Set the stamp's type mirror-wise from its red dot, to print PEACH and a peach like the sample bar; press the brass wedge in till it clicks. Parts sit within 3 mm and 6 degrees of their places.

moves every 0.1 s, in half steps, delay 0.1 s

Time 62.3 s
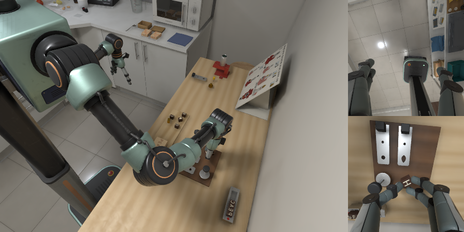C549 R550698367497600502525499597009t500486644i512518647m488507644e494621314 L429699503500600500576500435126t500575645i512426647m488426647e377653443

R556502404504426499500
R550504400504426499500t500507498i500487495
R543508403502430499500
R536510408501436497500
R526510419501446497500
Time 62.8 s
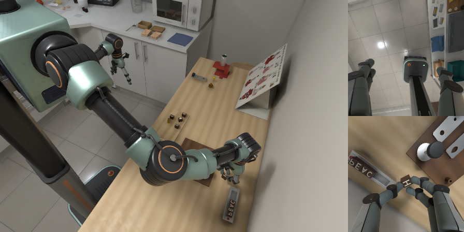C549 R566700341496600502460496591009t500486645i512518647m488507644e499613312 L429699503500600500576500435126t500575645i512426647m488426647e377653444

R518508432501456497500
R510506451500468500500
R505502470500480500500
R500502485499488498500
R500500494
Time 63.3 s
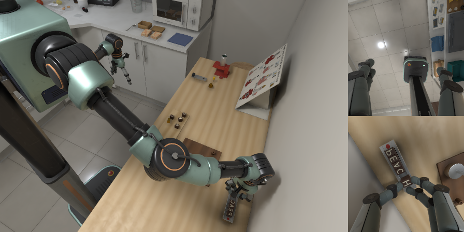C549 R571702326495600503431495572010t500485645i512518647m488507644e500614315 L429699503500600500576500435126t500575645i512426647m488426647e377653444

R497500499
R498500501
hold
hold
hold
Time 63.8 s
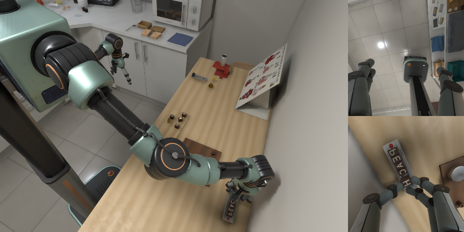C549 R572703325496600502429496570010t500485645i512518647m488507644e500615316 L429699503500600500576500435126t500575645i512426647m488426647e377653444

hold
hold
R496494500
hold
R496496500
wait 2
R497508499498506501500
R499518498496510500500
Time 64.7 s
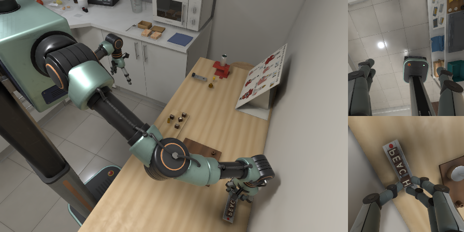C549 R572703325496600502429496570010t500485645i512518647m488507644e500614315 L429699503500600500576500435126t500575645i512426647m488426647e377653444

R498522501496508500500
R498518501497504499500
R496514500
R495510498
R494508496
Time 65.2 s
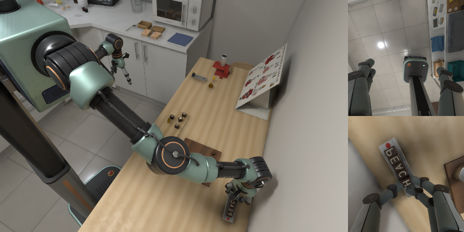C549 R572708325496600500433497574010t500485645i512518647m488507644e501619320 L429699503500600500576500435126t500575645i512426647m488426647e377653444

R494504496
R495500498
hold
R496498500
hold
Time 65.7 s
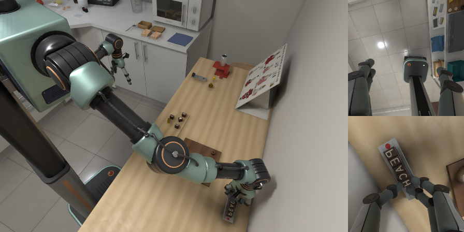C549 R572710324496600500433498574010t500485645i512518647m488507644e501619321 L429699503500600500576500435126t500575645i512426647m488426647e377653444

Rt500506498i500490497m500499500
R496498500t500502499i500497499m500499500
Rt500499500i500501500m500501500
R496498500t500498500i500502500m500503500
Rt500497500i500503500m500505500
R497496499t500496500i500504500m500505500
R497490499i500503500
R496472501500502500500i500499500m500506501
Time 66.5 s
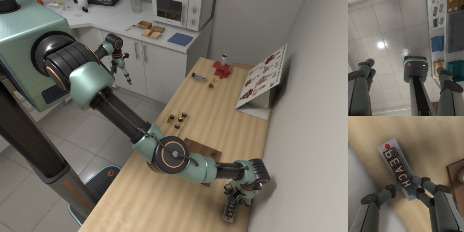C549 R572710324496600500433497574015t500482645i512520647m488509644e501620321 L429699503500600500576500435126t500575645i512426647m488426647e377653444

R491454510499508498500t500499500m500507502
R476456542499526498500t500499500m500507502
R459466575500546500500
R448476596500560500500m500503501
R448482601500566500500
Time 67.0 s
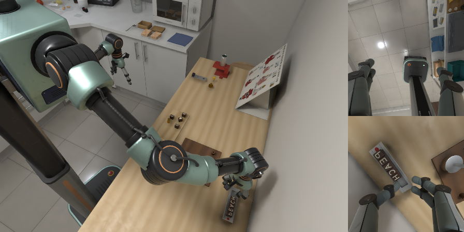C549 R568702332497600500447499585023t500479645i512520647m488518646e499613312 L429699502500600500576500435126t500575645i512426647m488426647e377653444

R447486605500568500500
R443490611498572501500
R441492616497576499500m500501500
R439496622499578498500
R437498622499580498500
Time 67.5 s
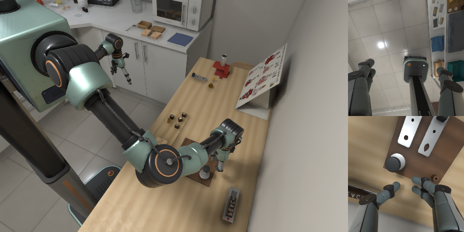C549 R554700360498600499507501600024t500479645i512520647m488520646e495619313 L429699503500600500576500435126t500575645i512426647m488426647e377653444

R436500625500582500500
R438502624500580500500
R437504627499580498500
R436506625499580498500
R438508620499578498500
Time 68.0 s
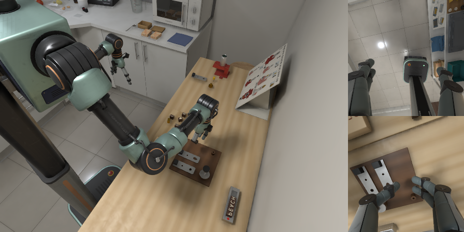C549 R538701393499600500571501570024t500479645i512520647m488521646e485641334 L429699503500600500576500435126t500575645i512426647m488426647e377653443

R441512616500576500500
R444512607500570500500
R451512593499562498500
R461510576499550498500
R471508557501538497500
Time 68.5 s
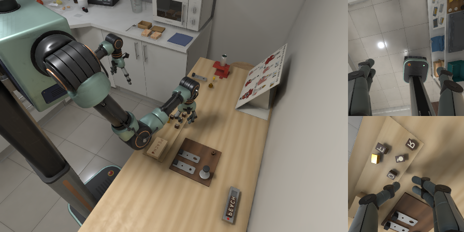C549 R524704420499600500599501517024t500479645i512520647m488521646e470652363 L429699503500600500576500435126t500575645i512426647m488426647e377653443

R478506537502526499500
R487504520500514500500
R494502507500506500500
R497504499
R499502496
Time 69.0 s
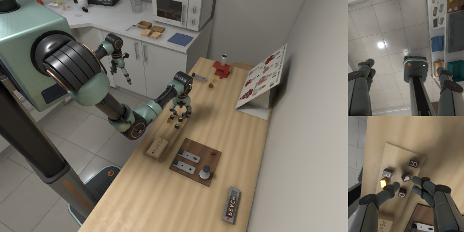C549 R519706432500600500600500491024t500479645i512520647m488521646e466652372 L429699503500600500576500435126t500575645i512426647m488426647e377653443

hold
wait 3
R499500498
hold
hold
hold
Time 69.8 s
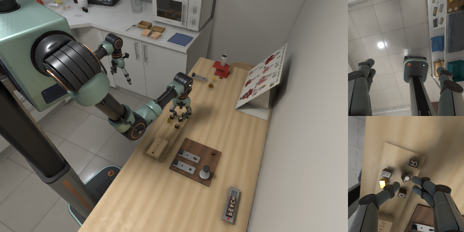C549 R519707432500600500600500490024t500479645i512520647m488521646e466652372 L429699503500600500576500435126t500575645i512426647m488426647e377653443

R499514496
R500528496
R500530496
R499520498t500503500i500495500m500496500
R497512499t500504500i500494500m500495500
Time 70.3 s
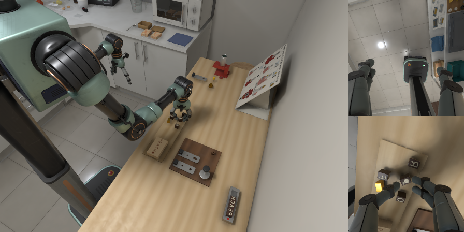C549 R519712431500600500600500490024t500479645i512520647m488520646e466652372 L429699503500600500576500435126t500575645i512426647m488426647e377653443

Rt500504500
R497500499t500499500i500499499m500495500
Rt500501500i500498499m500499500
Rt500505498i500495498m500498499
Rt500510497i500492498m500496498
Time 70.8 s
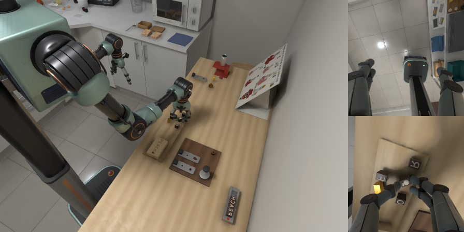C549 R519713431500600500600500490017t500481645i512516647m488515646e465652372 L429699503500600500576500435126t500575645i512426647m488426647e377653443

R497494499t500511496i500490497m500494497
R497476499m500495498
R501456493500496500500i500488496
R515448468500480500500m500498500
R532454435500458500500i500487496
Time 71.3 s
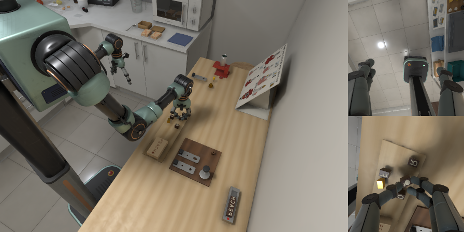C549 R519707430500600500600500493011t500485644i512517647m488509644e466652371 L429699503500600500576500435126t500575645i512426647m488426647e377653443

R549464403501436502500
R558472386501424502500
R563482378501418502500
R561488378503418501500
R562492376503416501500
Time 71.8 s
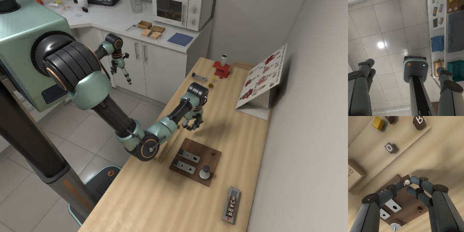C549 R533700404499600501586501552010t500485644i512517647m488508644e479648348 L429699503500600500576500435126t500575645i512426647m488426647e377653443

R560494377503416501500
R559498379503416501500
R560498381503416501500
R560500381502416499500
R560502381502418499500
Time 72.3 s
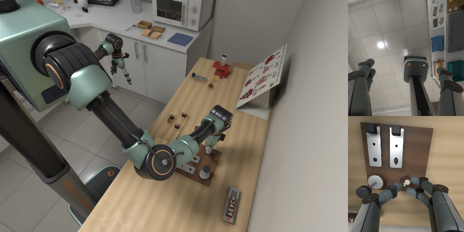C549 R549700375497600502533500594010t500485644i512517647m488508644e492629321 L429699503500600500576500435126t500575645i512426647m488426647e377653443

R557502384504422499500
R553502390504424500500
R550504398502428499500
R548504405502432499500
R543504414502440499500
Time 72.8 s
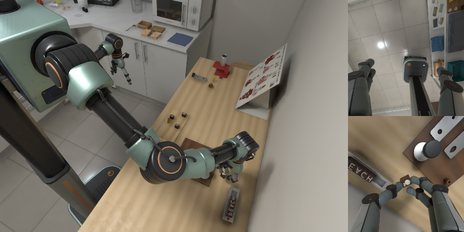C549 R566701343496600502459496591010t500485644i512517647m488508644e498616314 L429699503500600500576500435126t500575645i512426647m488426647e377653444

R533504431502450499500
R521502451501462497500
R513500467501476497500t500507498i500486495
R506500483499488498500
hold
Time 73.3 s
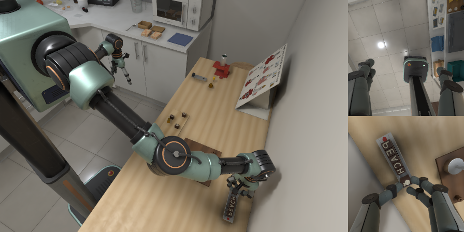C549 R573703329495600503431494572010t500485645i512517647m488508644e501616318 L429699503500600500576500435126t500575645i512426647m488426647e377653444

R496500501
R496500501
hold
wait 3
R496496501
R494496502
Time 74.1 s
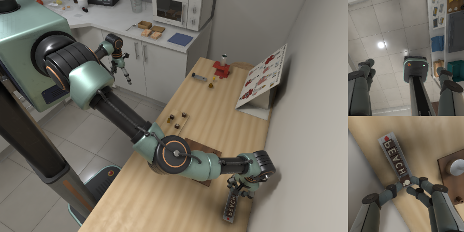C549 R574703329495600502430495571011t500484645i512516647m488508644e502617319 L429699503500600500576500435126t500575645i512426647m488426647e377653444

hold
hold
R497508499497506499500
R497518499495510498500
R497520499497508497500
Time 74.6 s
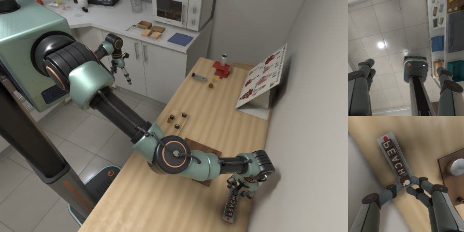C549 R573704329496600502431496572011t500484645i512516647m488508644e502617320 L429699503500600500576500435126t500575645i512426647m488426647e377653444

R497516499
R496514500
R496510500
R496508495
R494506496
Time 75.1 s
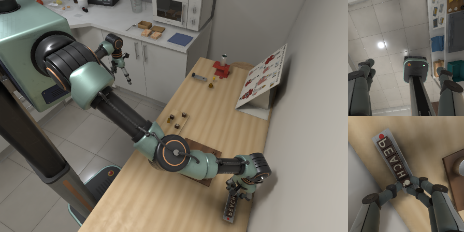C549 R574709329497600500434498575011t500484645i512516647m488508644e502620323 L429699503500600500576500435126t500575645i512426647m488426647e377653444

R495502498
hold
hold
R496498500t500504499i500493498
R496500500t500501500i500499500
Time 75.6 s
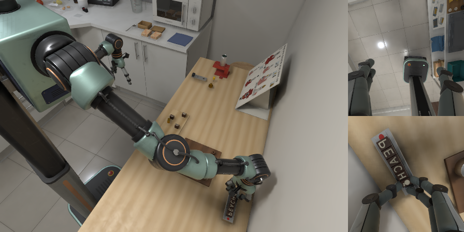C549 R573710328497600500434498575011t500484645i512516647m488508644e502621324 L429699503500600500576500435126t500575645i512426647m488426647e377653444

Rt500499500i500502500m500502500
Rt500497500i500503500m500503500
R496496500t500496499i500504499m500505500
R496490500i500504500
R496472501t500498500m500504501
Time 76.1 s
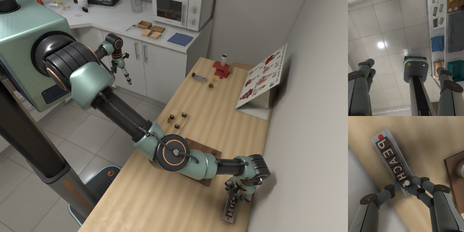C549 R573710328497600500434498575018t500480645i512520647m488511644e502621324 L429699503500600500576500435126t500575645i512426647m488426647e377653444

R493458509500502500500i500501500m500506502
R481456540500504500500m500506502
R463464575500508500500i500499499m500505501
R448474601500512500500m500504501
R443480611499514498500
